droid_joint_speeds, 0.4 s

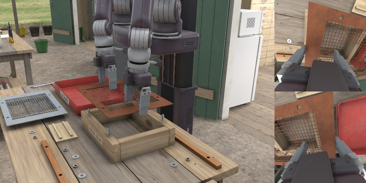R joints -51 43 16 98 15 17 37, 319 158 154, 0 13 -99, -1 -99 -13, 94. L joints 42 25 38 97 13 22 -55, 327 405 158, 2 -10 -99, -1 -99 10, 94. Torso joints 882. Base. Camera 769 1192 532, -46 -82 -34, -87 50 0

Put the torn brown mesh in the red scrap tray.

[0.36, -0.59, 0.72, 0.26, 0.85, -0.31, -1.23, 0.00, -0.53, -0.35, 0.35, 0.34, 0.54, -0.36, -0.03, 0.00, 0.000, 0.000, 0.000, 0.000]
